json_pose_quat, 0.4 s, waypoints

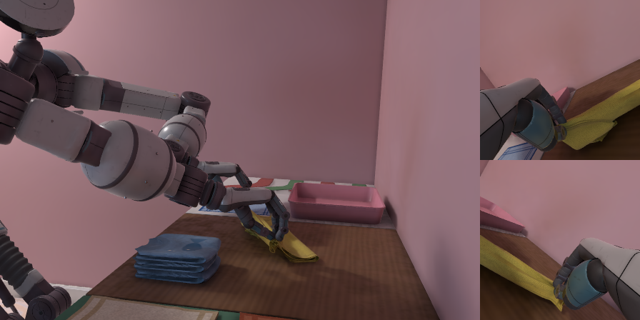R 855 -30 65, 46 25 -85, 76 39 52, 0, tips 22 54 151, 30 66 153, 6 68 154. L 712 201 81, 46 24 -85, -75 -40 -52, 0, tips 22 -52 151, 30 -71 154, 6 -70 153. Base. Camera 1053 -1128 401, -25 96 -14, 97 26 3
{"right": {"position": [0.855, -0.030, 0.065], "rotation": [0.139, 0.498, 0.823, 0.234], "gripper": 0.000, "thumb": [0.022, 0.054, 0.151], "index": [0.030, 0.066, 0.153], "middle": [0.006, 0.068, 0.154]}, "left": {"position": [0.712, 0.201, 0.081], "rotation": [0.231, -0.825, 0.496, -0.139], "gripper": 0.000, "thumb": [0.022, -0.052, 0.151], "index": [0.030, -0.071, 0.154], "middle": [0.006, -0.070, 0.153]}, "base": [0.000, 0.000, 0.000]}

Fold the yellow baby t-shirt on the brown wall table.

{"right": {"position": [0.854, -0.031, 0.064], "rotation": [0.139, 0.498, 0.823, 0.233], "thumb": [0.024, 0.071, 0.144], "index": [0.029, 0.054, 0.148], "middle": [0.006, 0.063, 0.151]}, "left": {"position": [0.711, 0.200, 0.079], "rotation": [0.230, -0.826, 0.496, -0.138], "thumb": [0.024, -0.067, 0.145], "index": [0.029, -0.058, 0.149], "middle": [0.006, -0.065, 0.151]}}
